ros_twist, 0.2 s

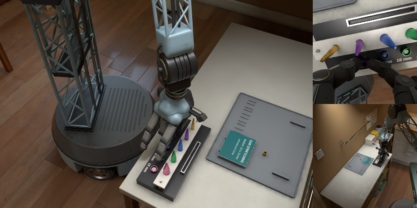R 399 -518 66, 1 0 -100, -61 -79 0, 9, tips 0 -18 175, 30 106 171, 0 15 178, -30 106 170. Base. Camera 406 -1126 881, -7 66 -75, 100 10 0

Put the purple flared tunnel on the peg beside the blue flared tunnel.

twist: {linear: {x: 0.005, y: 0.000, z: -0.023}, angular: {x: 0.05, y: 0.01, z: 0.00}}
gripper: {position: 0.000}
thumb: {thumb_x: 0.000, thumb_y: 0.000, thumb_z: 0.000}
index: {index_x: 0.000, index_y: 0.000, index_z: 0.000}
middle: {middle_x: 0.000, middle_y: 0.000, middle_z: 0.000}
ring: {ring_x: 0.000, ring_y: 0.000, ring_z: 0.000}
cmd_vel: {linear: {x: 0.000, y: 0.000}, angular: {z: 0.00}}
